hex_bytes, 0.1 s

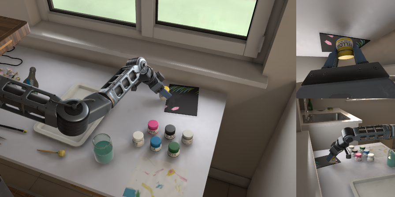R 82 871 973, 57 79 20, -33 0 95, 47. Camera 932, 0 68 73, 100 0 0

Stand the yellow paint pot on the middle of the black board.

7417DD8B280E8018119C6
